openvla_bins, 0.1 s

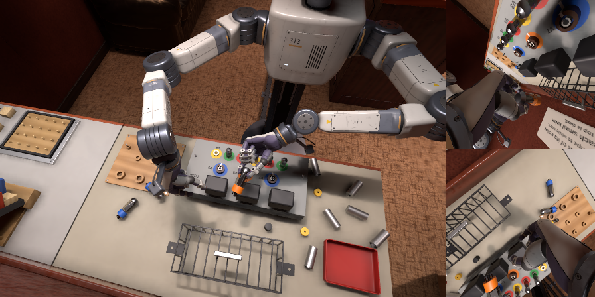R -82 122 678, 71 41 58, -71 44 55, 27, tips 15 18 124, 15 75 125, 7 44 74, -10 40 66, -22 39 59. L 67 71 690, -57 78 -24, 56 16 -81, 14, tips 16 -26 124, 15 -67 125, 6 -45 63, -10 -42 56, -22 -42 51. Base. Camera 854, -4 -47 -88

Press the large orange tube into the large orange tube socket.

119 130 132 120 114 111 71 128 128 128 128 128 128 128 128 128 128 128 128 128 128 128 129 125 130 142 124 120 1 128 128 128 128 128 128 128 128 128 128 128 128 128 128 128 128 128 128
